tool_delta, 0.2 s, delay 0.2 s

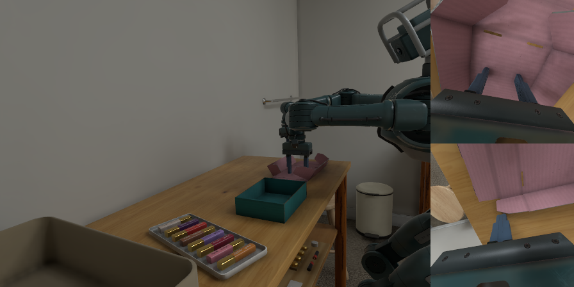R 346 275 1373, 1 100 -1, -56 0 -83, 0. L 322 319 1156, 0 100 0, -83 0 56, 56. Base. Camera 1113, -1 15 99, 100 7 0

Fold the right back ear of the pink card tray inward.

R527504516500499500501 L502499516501501500501
